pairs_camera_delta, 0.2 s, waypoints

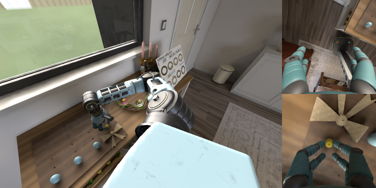R -225 187 592, 0 70 71, -32 67 -67, 18, tips 18 -17 131, 19 18 131, -19 16 132, -19 -17 131. L -390 386 38, 0 70 71, 39 -65 65, 112, tips 19 66 131, 19 -66 131, -19 -66 131, -19 66 131. Base. Head -67 45. Camera 582, 0 -70 -71

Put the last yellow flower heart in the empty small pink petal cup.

R: position x=+0 y=+0 z=-1 rotation rx=+0.1 ry=-0.2 rz=-0.1 grip=-1 thumb thumb_x=+0 thumb_y=+1 thumb_z=+0 index index_x=+0 index_y=+1 index_z=+0 middle middle_x=+0 middle_y=-9 middle_z=+0 ring ring_x=+0 ring_y=+8 ring_z=+0 | L: position x=+0 y=+0 z=+0 rotation rx=+0.0 ry=-0.1 rz=+0.0 | base forward=+0 left=+0 turn_left=+0.0 | head pan=+0.2 tilt=-0.1
